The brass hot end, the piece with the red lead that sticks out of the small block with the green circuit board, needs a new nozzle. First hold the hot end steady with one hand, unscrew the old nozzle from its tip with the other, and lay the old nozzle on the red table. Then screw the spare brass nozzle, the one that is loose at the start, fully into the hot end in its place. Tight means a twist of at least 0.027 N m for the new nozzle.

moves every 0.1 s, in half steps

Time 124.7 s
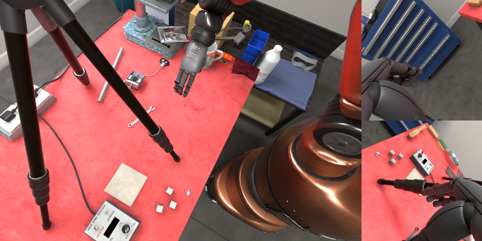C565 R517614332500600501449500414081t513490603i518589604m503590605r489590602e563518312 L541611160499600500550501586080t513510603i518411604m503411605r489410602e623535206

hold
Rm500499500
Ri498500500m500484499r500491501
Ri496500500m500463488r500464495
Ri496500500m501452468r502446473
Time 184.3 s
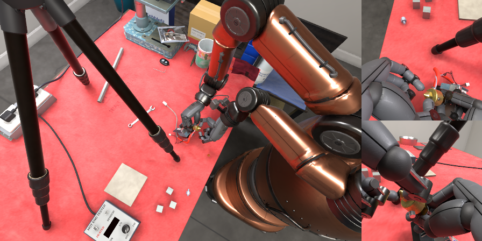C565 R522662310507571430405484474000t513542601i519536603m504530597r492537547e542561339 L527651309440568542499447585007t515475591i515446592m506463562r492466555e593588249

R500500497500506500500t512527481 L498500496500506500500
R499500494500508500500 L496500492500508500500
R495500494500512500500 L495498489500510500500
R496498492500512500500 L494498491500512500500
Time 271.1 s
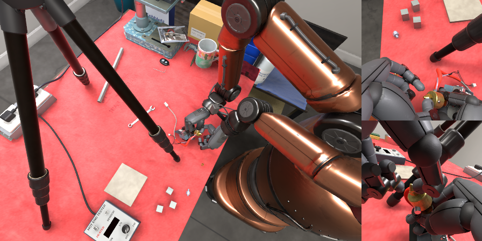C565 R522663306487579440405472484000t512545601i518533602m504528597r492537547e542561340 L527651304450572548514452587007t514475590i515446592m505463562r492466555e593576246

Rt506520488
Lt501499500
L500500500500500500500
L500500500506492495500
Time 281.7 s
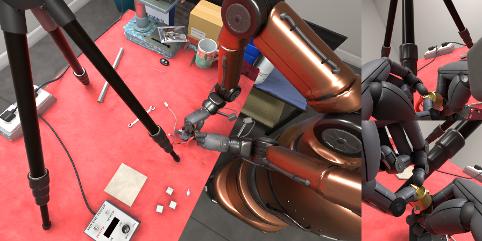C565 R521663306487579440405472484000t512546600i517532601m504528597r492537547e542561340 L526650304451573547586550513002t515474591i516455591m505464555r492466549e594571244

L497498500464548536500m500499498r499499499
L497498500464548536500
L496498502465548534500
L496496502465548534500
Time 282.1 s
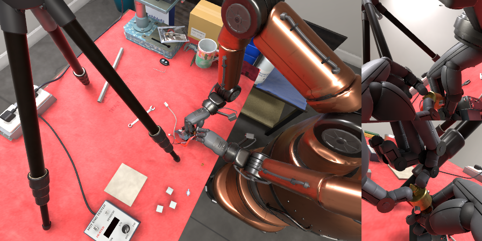C565 R521663306487579440405472485000t512546600i517532601m504528597r492537547e542561340 L526650305449573546570566473003t515474591i516455591m505463553r491465548e594571244

L497496500464548533500r500499499
L496498502462550535500
L496496502464550533500
L499498502465550531500
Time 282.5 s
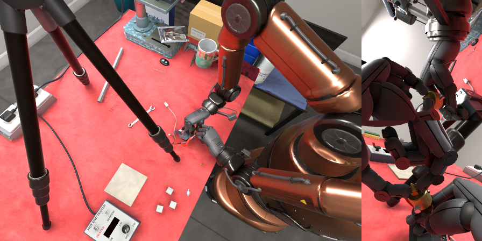C565 R521663306487579440405472485000t512546600i517532601m504527597r492537547e542561340 L526650305448573544530565430003t515474591i516455592m505463553r491464547e594570245

L497498500471542526500
L497498500479530519500
L497498500489516512500
hold
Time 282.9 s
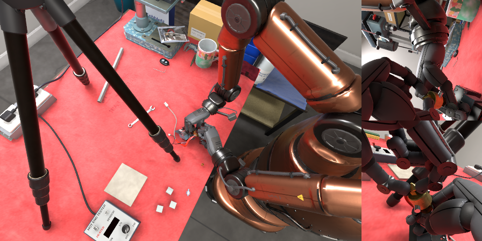C565 R521663306487579440405472485000t512546600i517532601m504527597r492537547e542561340 L526650305448573544508556418002t515474591i516455592m505463553r491464547e594570247

hold
Lt501490495i502508495
Lt500497499i500503499
Lt500501500i500499500
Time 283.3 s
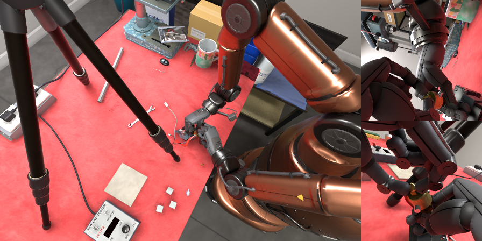C565 R521663306487579440405472485000t512546600i517532601m504527597r492537547e542561340 L526650305448573545508556418003t515474591i516455592m505463553r491464547e594570247

Ri492483487 Lt500504500i500497500
Lt500506500i500495500
Lt500504500
Lt500501500i500497500
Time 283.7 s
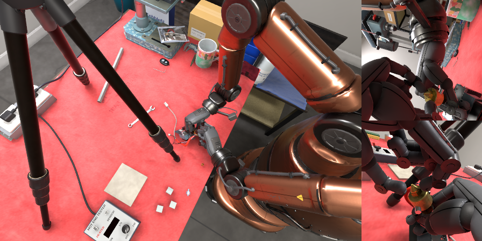C565 R522663306487579440405472484000t512546600i517532601m504527597r492537547e542561340 L526650305447572545508556418009t515479591i516451592m505463553r491464547e594571247

Lt499497500i499496500m500501504r500501503
L499498502502498497500m500501506r500502505
L500498500511486491500m500501506r500502507e500498503
L501498498520472483500t500498499m500500505
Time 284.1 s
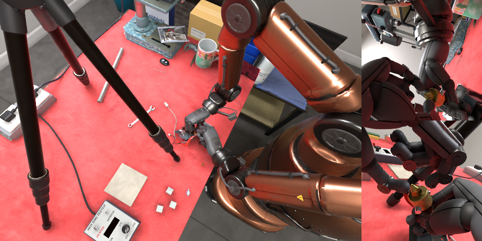C565 R522663306487579440405472484000t512546600i517532601m504527597r492537547e542561340 L526650305448572545517561422008t514476591i515447592m505464559r491467553e594571248

L501500498525464479500m500500504r500500504
L500500497525464479500
L500502497521468481500
L500500497518474486500
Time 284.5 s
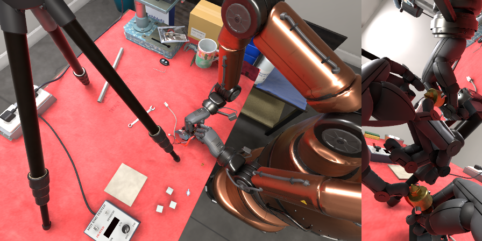C565 R522663306487579440405472484000t512546600i517532601m504527597r492537547e542561340 L526650305448572545544568441007t514475590i515447592m505464562r491466555e594571245

L501500498510486493500
hold
hold
L500500500504496498500
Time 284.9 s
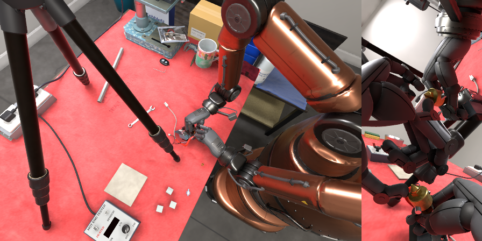C565 R522663306487579440405472484000t512546600i517532601m504527597r492537547e542561340 L526650305447572545548569445007t514475590i515447592m505464562r491466555e594571244

L501500498508492496500
hold
L500500500
hold
hold
